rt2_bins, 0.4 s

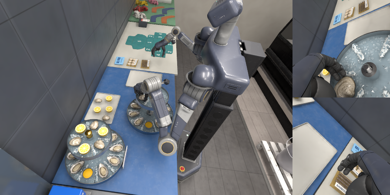R 393 -389 187, 0 0 -100, 94 34 0, 59, tips 15 10 124, 24 83 125, 6 83 125, -10 40 66, -21 39 60. L 351 149 216, 1 -2 -100, -67 74 -2, 42, tips 14 -18 124, 24 -75 125, 6 -74 125, -10 -42 56, -22 -42 51. Base. Camera 173 783 910, 17 -66 -73, -95 -31 6

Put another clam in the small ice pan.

0 128 128 128 128 128 128 100 128 128 128 128 128 128 128 128 128 128 128 128 128 128 128 128 128 130 128 128 128 141 128 128 128 128 128 128 128 127 128 128 130 133 129 129 132 128 128 128
